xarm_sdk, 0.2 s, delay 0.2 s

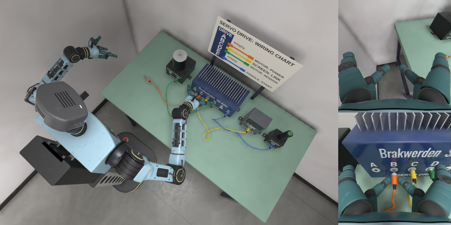R 605 -232 70, 87 -1 -50, 0 -100 1, 112, tips 19 -86 120, 19 86 120, -19 13 131, -19 -15 132. L 473 368 144, 83 -17 -53, -20 -98 0, 112, tips 19 86 120, 19 -86 120, -19 -18 131, -19 18 131. Base. Camera 128 -391 1187, 24 20 -95, 63 -78 0
right.set_servo_cartesian([604.8, -232.0, 70.2, 179.2, -60.1, 0.5])
right.set_gripper_position(850)
right.move_thumb(18.6, -85.9, 120.2)
right.move_index(18.6, 85.7, 119.8)
right.move_middle(-18.6, 13.5, 131.2)
right.move_ring(-18.6, -14.9, 131.5)
left.set_servo_cartesian([473.0, 367.6, 144.1, 179.6, -57.8, -11.2])
left.set_gripper_position(850)
left.move_thumb(18.6, 86.1, 120.4)
left.move_index(18.6, -86.0, 120.5)
left.move_middle(-18.6, -18.1, 131.2)
left.move_ring(-18.6, 18.3, 131.1)
base.move(0.0, 0.0, 0.0)

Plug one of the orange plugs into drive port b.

right.set_servo_cartesian([606.5, -232.1, 69.5, 179.3, -60.2, 0.4])
right.move_thumb(18.6, -85.9, 120.1)
right.move_middle(-18.6, 19.3, 130.8)
right.move_ring(-18.6, -19.3, 131.0)
left.set_servo_cartesian([473.8, 367.5, 143.7, 179.7, -57.8, -11.3])
left.move_thumb(18.6, 85.4, 121.0)
left.move_middle(-18.6, -18.0, 131.2)
left.move_ring(-18.6, 19.0, 131.2)
